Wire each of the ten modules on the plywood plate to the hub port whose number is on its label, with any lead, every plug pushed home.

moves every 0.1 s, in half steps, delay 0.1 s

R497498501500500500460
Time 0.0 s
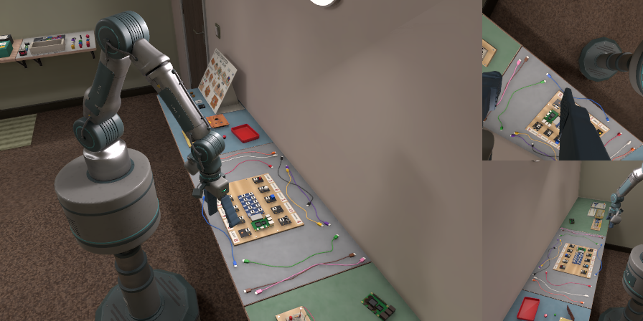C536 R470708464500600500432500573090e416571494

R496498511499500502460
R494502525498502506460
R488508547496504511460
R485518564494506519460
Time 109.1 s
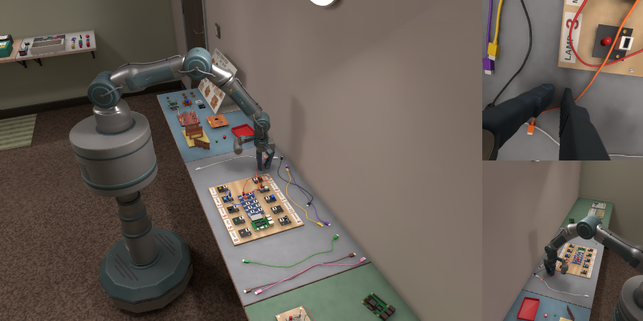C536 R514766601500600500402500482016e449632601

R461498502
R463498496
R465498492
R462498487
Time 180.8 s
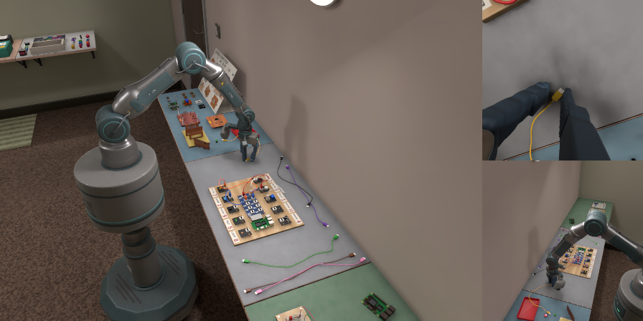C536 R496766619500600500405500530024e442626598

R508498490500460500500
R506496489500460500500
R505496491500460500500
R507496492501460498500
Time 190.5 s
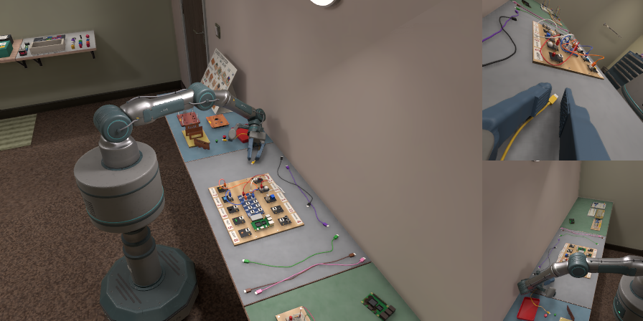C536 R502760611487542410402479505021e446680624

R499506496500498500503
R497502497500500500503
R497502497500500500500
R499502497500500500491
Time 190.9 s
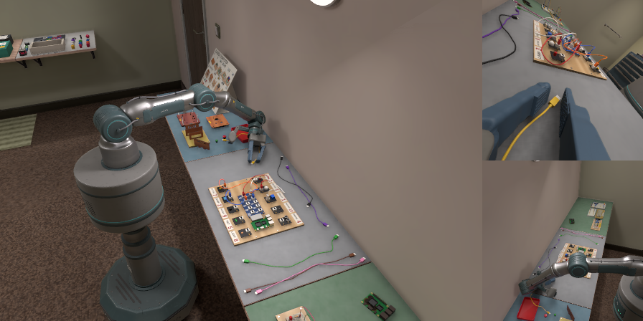C536 R502762610487541410402479504023e446681624

hold
hold
hold
R496498501
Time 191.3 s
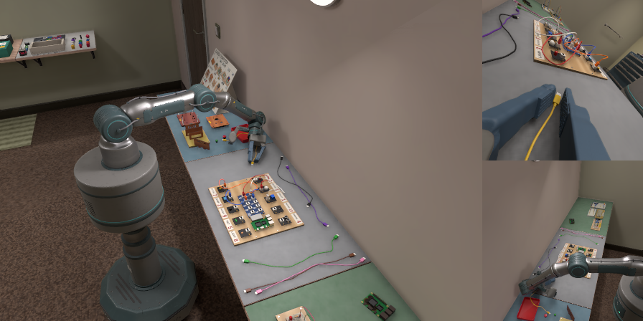C536 R503762610487541410402479504014e446681624

R496498505
R496500505
hold
R497502501
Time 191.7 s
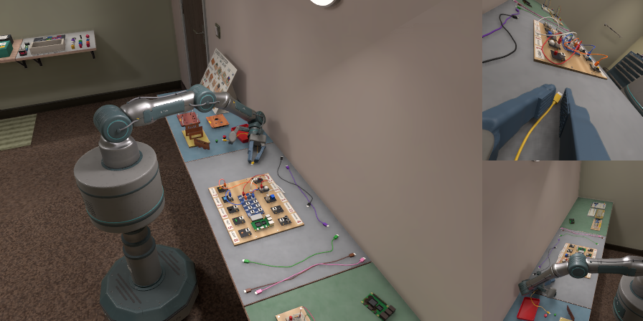C536 R503762610487541410402479505014e446682624

R497504501
R497504501500500500494
hold
hold
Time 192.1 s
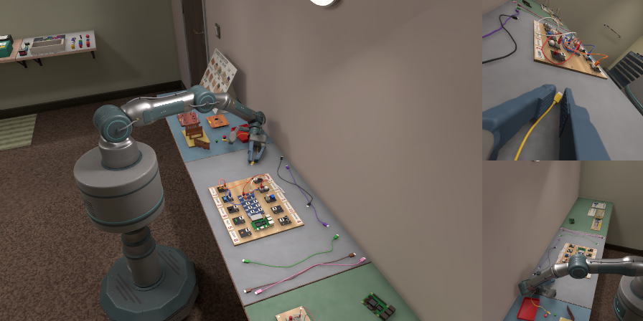C536 R503763610487541410402480505012e446683624

R496500499501500503497
hold
R496500499502500501500
R496496499503500499507
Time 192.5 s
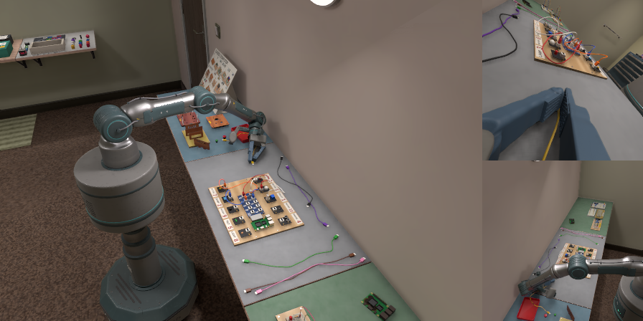C536 R503763611487540410402479505000e446684624

R496492499
R497480501500500500500
R501466509
R503466509
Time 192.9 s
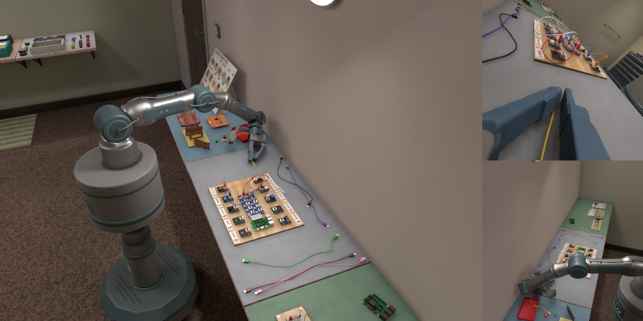C536 R503762611487541410402479505004e446682624

R500478506
hold
hold
hold
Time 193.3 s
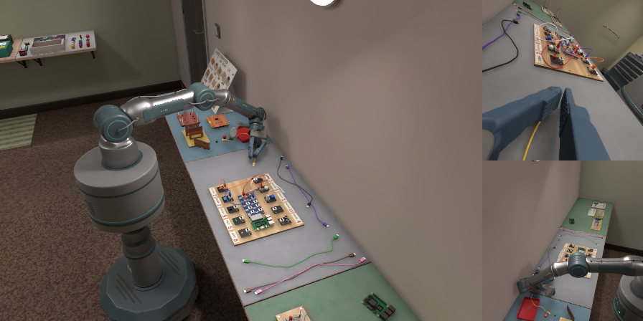C536 R503758612487541410402479505004e446680625

hold
hold
hold
R497498495500500500518
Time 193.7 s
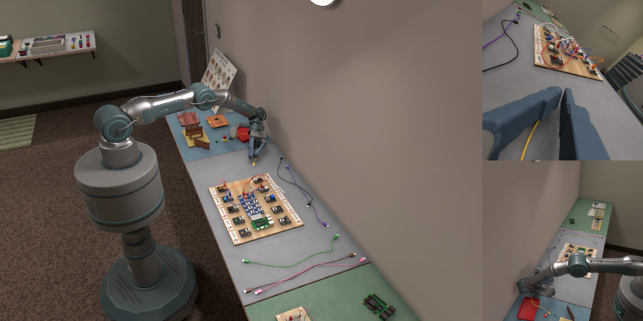C536 R503758612487541410402479505004e446680625

R497500491
R498500487
R498498487
R498498487
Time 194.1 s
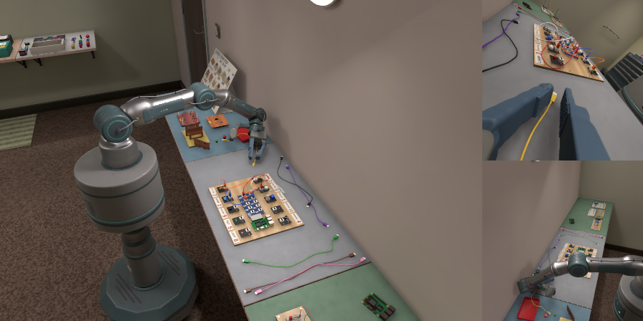C536 R503758611487541410402479505022e446679624

R498498489
R496500492
R497498497
hold
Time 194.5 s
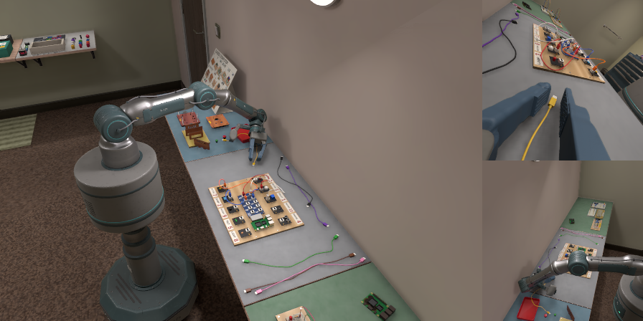C536 R504758609487541410402479505022e447678623

hold
R497506495500500500495
R498516493500502500500
R499518491
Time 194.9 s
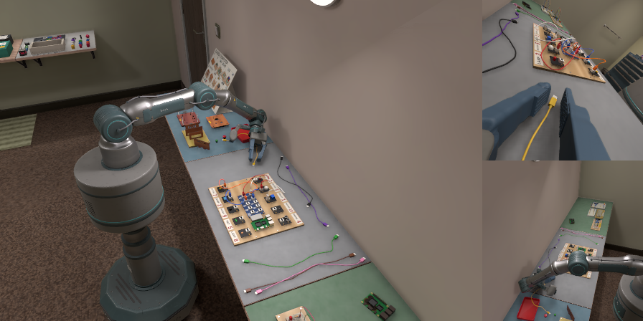C536 R504759608487541410402479505019e447679623

R500512494
R497506495
R497506497
hold
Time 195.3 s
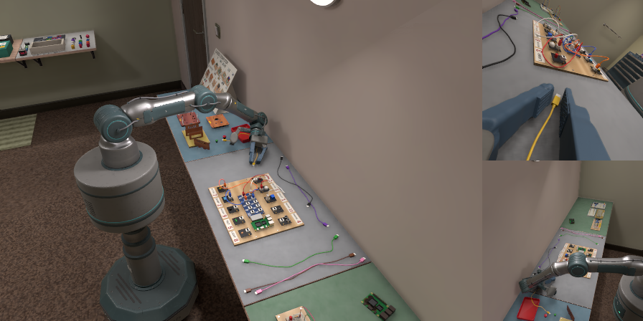C536 R504762607486541410402479506017e447682622

R496504499
hold
R496504499502500501491
hold
hold
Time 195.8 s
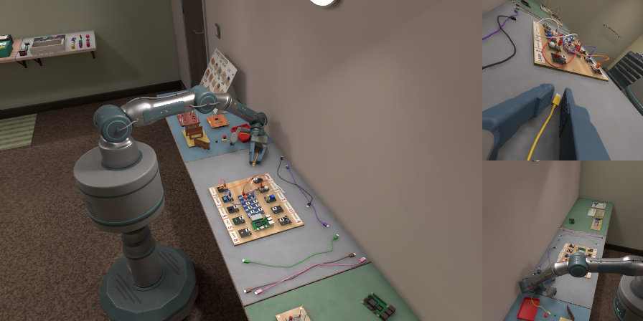C536 R504762607486541410402480506017e447682622

hold
hold
hold
R496496499500500500497
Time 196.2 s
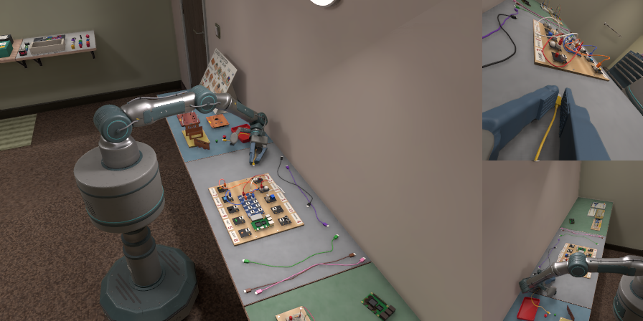C536 R504763607486541410402479506009e447682622

R496492499
R495480503
R497466508
R499466510
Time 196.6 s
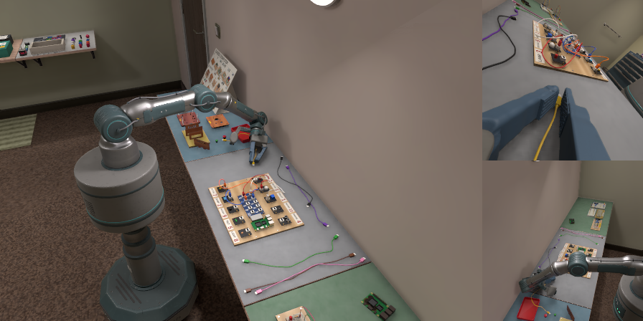C536 R504761608486541410402479506009e447681622

R499478508
hold
hold
hold
R495492496505502497500
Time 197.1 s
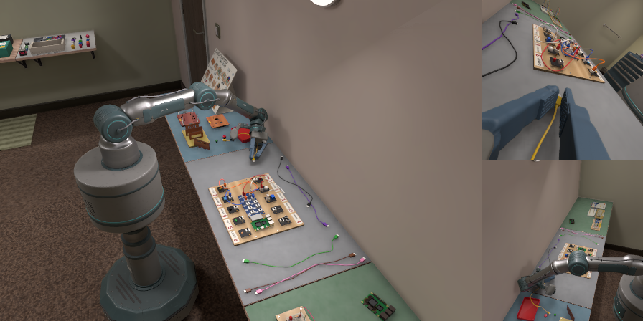C536 R504758609486541410402479506009e447679623

R494488494509506492500
R489476488516510489500
R483468482520514486500
R475454473527518482500
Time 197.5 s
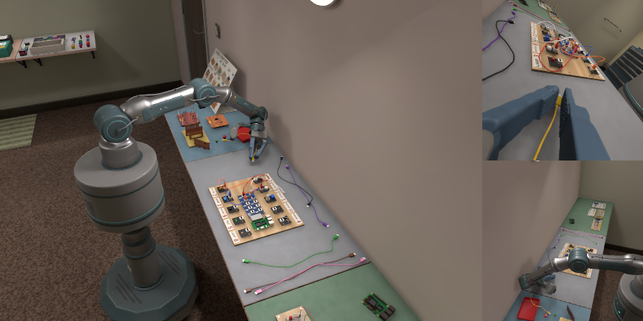C536 R503756608485547413402483508009e448671622

R470448465530520480500
R468442458530520479500
R467444453530520479500
R470444450530520479500
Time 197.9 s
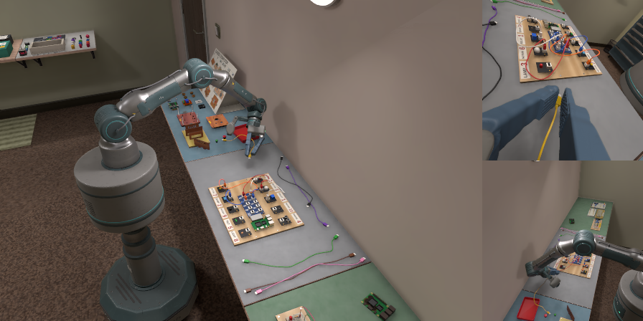C536 R498747601482564425402494518009e446645613

R474446447532520481500
R476448446532520481500
R477452444530520480500
R482454441530520480500
